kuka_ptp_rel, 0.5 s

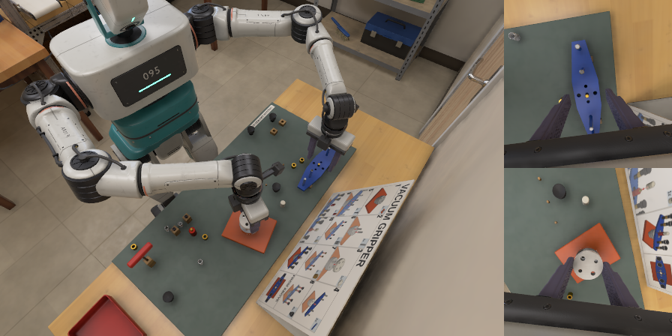R joints 99 5 -102 62 -77 85 -18, 542 -15 101, 0 0 -100, 96 -27 0, 57. L joints 95 46 -102 80 -85 82 -47, 539 306 57, 0 0 -100, 99 17 0, 70. Torso joints 336. Base. Camera 774 -196 863, -39 33 -86, 67 74 -2

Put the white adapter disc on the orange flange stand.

R: PTP_REL {A1 -0.70, A2 0.34, A3 -0.38, A4 0.62, A5 -0.49, A6 -0.80, A7 0.26}
R: GRIP(47.0)
L: PTP_REL {A1 -0.81, A2 0.18, A3 -0.22, A4 0.44, A5 -0.48, A6 -0.92, A7 0.31}
